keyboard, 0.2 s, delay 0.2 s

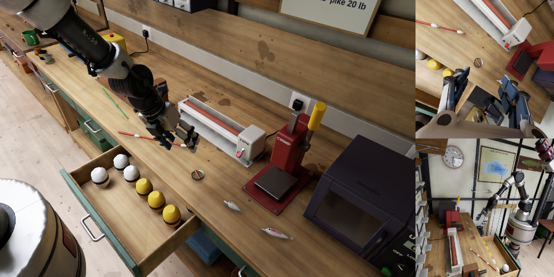R -78 524 547, 34 92 20, 89 -25 -38, 75. Camera 1616, 0 68 73, 100 0 0

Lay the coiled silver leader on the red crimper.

> d4 f30 w8 i6 e6 x1
